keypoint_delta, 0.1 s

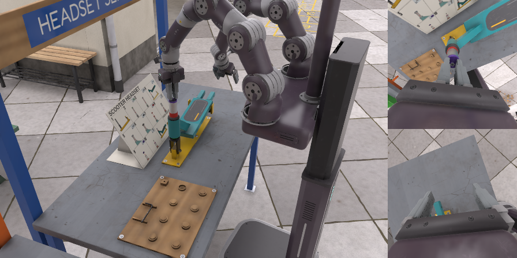R 167 797 1672, 26 84 47, 87 0 -49, 94. L -97 688 1282, 0 100 0, 86 0 51, 16. Base. Camera 1008, -1 55 83, 100 1 0

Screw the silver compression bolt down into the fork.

R500500500 L499501500487500492514500508 B500500500
